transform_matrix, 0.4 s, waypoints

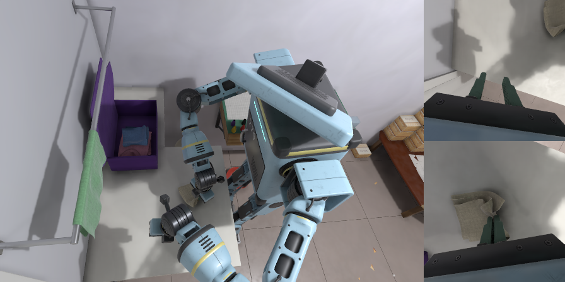R 275 77 35, 1 -2 -100, -49 87 -2, 3. L 447 267 211, 26 -8 -96, -97 0 -26, 36. Base. Camera 419 498 1139, -18 -54 -82, -98 12 13
right matrix: -0.869 -0.495 0.012 0.275 -0.495 0.869 -0.022 0.077 0.000 -0.025 -1.000 0.035; gripper: 0.003
left matrix: -0.019 -0.967 0.255 0.447 -0.997 -0.002 -0.081 0.267 0.079 -0.256 -0.963 0.211; gripper: 0.036
base: 0.000 0.000 0.000

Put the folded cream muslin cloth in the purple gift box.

right matrix: -0.869 -0.494 -0.002 0.279 -0.494 0.869 -0.001 0.069 0.002 0.000 -1.000 0.064; gripper: 0.000
left matrix: -0.017 -0.967 0.254 0.446 -0.997 -0.004 -0.081 0.267 0.079 -0.255 -0.964 0.211
